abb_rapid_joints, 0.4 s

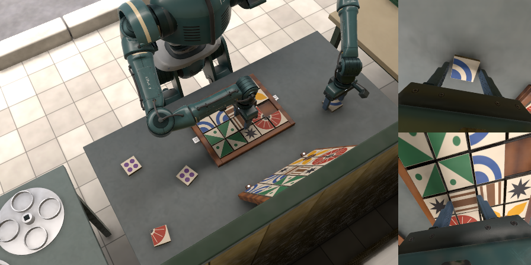R joints 66 16 -85 105 69 -93 -3, 357 3 36, -3 1 -100, -100 0 3, 56. L joints 88 59 -111 92 -92 68 35, 469 353 20, 0 1 -100, 3 -100 -1, 70. Torso joints 421. Base. Camera 926 -475 1220, -44 23 -87, 51 86 -3
T_ROB_R: MoveAbsJ [65.8,16.4,-85.3,104.6,68.8,-93.0,-3.0], vmax, fine, tool0;
T_ROB_R: g_MoveTo 55.8;
T_ROB_L: MoveAbsJ [88.1,59.1,-110.7,91.5,-92.3,67.8,35.0], vmax, fine, tool0;
T_ROB_L: g_MoveTo 70.2;
Set_torso [421.0];
Set_base [0.0,0.0,0.0];

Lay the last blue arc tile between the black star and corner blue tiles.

T_ROB_R: g_MoveTo 70.1;
T_ROB_L: g_MoveTo 47.2;
Set_base [-0.2,0.0,0.0];
